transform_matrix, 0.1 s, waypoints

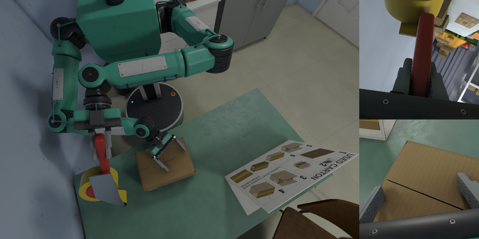R 679 107 909, 61 47 -64, 61 -80 0, 110. L 694 -77 1231, 94 -9 -32, 0 96 -27, 22. Base. Camera 831 119 1658, -41 6 -91, 21 98 -3
right matrix: 0.510 0.606 0.610 0.679 0.388 -0.795 0.466 0.107 0.768 -0.001 -0.641 0.909; gripper: 0.110
left matrix: -0.333 -0.005 0.943 0.694 -0.259 0.962 -0.087 -0.077 -0.907 -0.273 -0.322 1.231; gripper: 0.022
base: 0.000 0.000 0.000

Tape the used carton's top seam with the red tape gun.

right matrix: 0.612 0.569 0.550 0.680 0.424 -0.822 0.379 0.109 0.668 0.001 -0.744 0.897
left matrix: -0.661 -0.110 0.742 0.720 -0.170 0.985 -0.006 -0.107 -0.730 -0.131 -0.670 1.160; gripper: 0.000
base: -0.001 -0.001 0.000
